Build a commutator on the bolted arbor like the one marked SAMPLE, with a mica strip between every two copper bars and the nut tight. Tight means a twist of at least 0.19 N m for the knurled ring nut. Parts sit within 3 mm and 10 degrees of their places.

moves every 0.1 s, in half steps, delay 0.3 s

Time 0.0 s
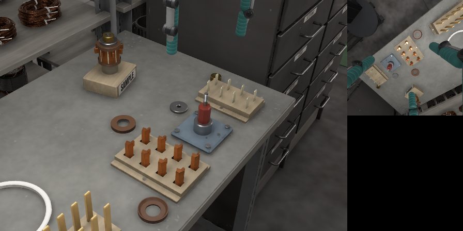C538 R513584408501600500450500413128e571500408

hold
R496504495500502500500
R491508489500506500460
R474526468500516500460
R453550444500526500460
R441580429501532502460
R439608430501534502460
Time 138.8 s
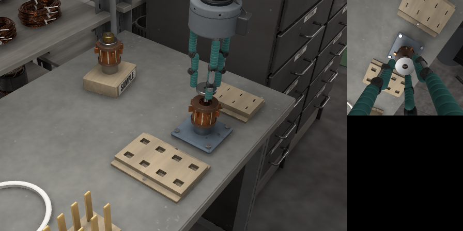C538 R525638451500600500581500559045e574533437

R502502499
R502504499499500498500
R500508500
R500514500
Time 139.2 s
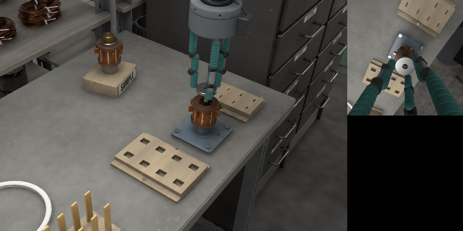C538 R525638451500600500581500559045e574533437

R500520500
R500522500
R500522500
R500518500
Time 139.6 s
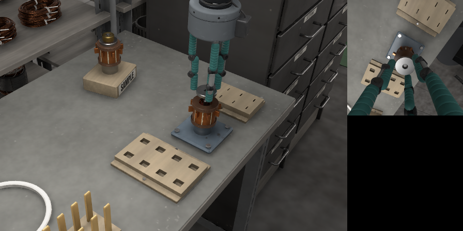C538 R525640451501600499581499559045e573534437

R500510500
R500504500500500500514
R500502500500500500509
hold
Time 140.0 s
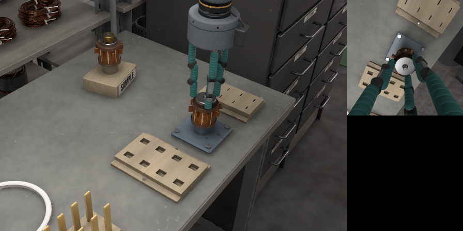C538 R525645451501600499581499559045e571535438

hold
hold
hold
R500494500
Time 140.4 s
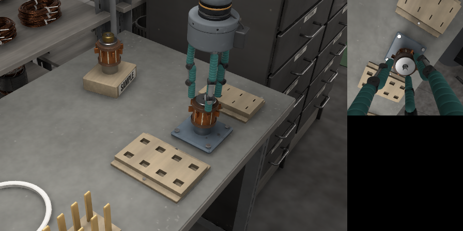C538 R525645451501600499581499559053e570535438

R500486500
R501472502
R502460510500504500500
R507464532500514500500
R513478559500526500490
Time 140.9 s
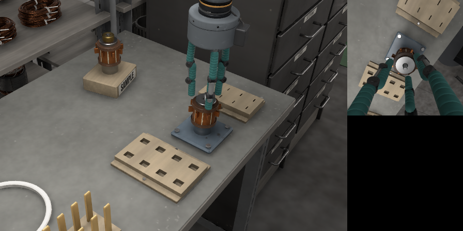C538 R526643451501600499581499559054e571535438

R521498589500540500500
R523516609500548500500
R525540619500554500500
R526562621500556500500
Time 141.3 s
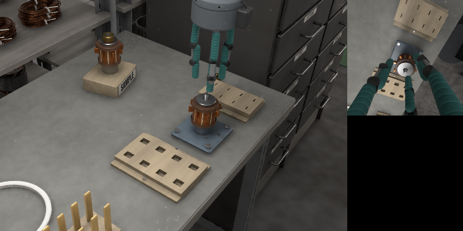C538 R527637460501600500588500547051e575533441

R526580621502554499500
R525586619503552501500
R522574606503546501500
R517554584503538501500
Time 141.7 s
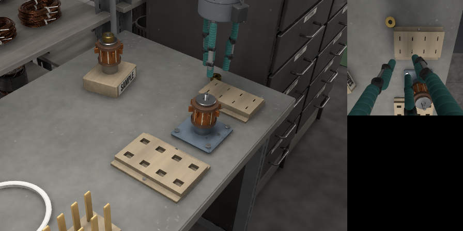C538 R532645482501600499599499513044e574539456

R511532554503524503500
R504514524503510503500
R499502509503504501500
hold
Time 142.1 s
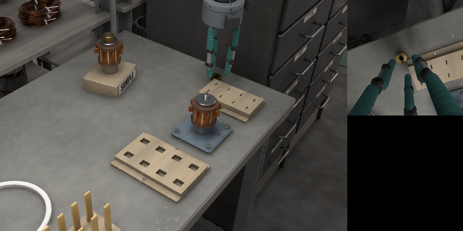C538 R538662506501600498597498476044e572552473

hold
hold
R499504498500502500500
R502512499500506500500
R502522499500510500500
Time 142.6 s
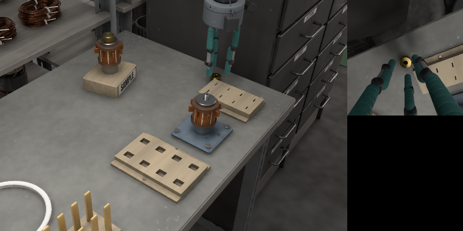C538 R538662509501600500596499473044e572553476

R500530500500510500500
R500526500
R500516500500502500460
R500506500500500500460
